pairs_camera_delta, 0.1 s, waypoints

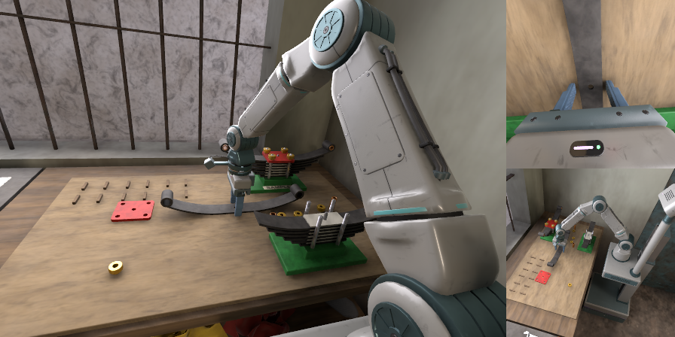R -53 116 750, -11 89 44, -26 -45 85, 57. Base. Camera 462, 11 -89 -44

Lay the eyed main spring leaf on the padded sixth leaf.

position x=+0 y=+0 z=+0 rotation rx=+0.0 ry=+0.4 rz=-0.1 grip=-24 | base forward=+0 left=+0 turn_left=+0.0
